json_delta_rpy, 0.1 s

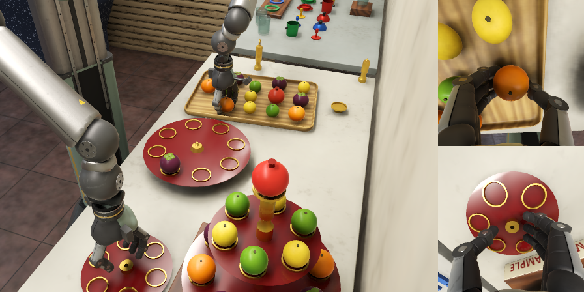R 603 -332 846, 0 0 -100, -5 100 0, 43, tips 0 -32 145, 23 29 146, 0 29 146, -23 29 146. L 324 276 821, 0 0 -100, 30 -95 0, 39, tips 0 28 144, 23 -27 146, 0 -29 146, -23 -27 146. Base. Camera 1129 -557 1585, -55 55 -63, 71 70 0

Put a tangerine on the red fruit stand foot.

{"left": {"position": {"x": 0.4, "y": -0.5, "z": 6.8}, "grip": 0.19}}
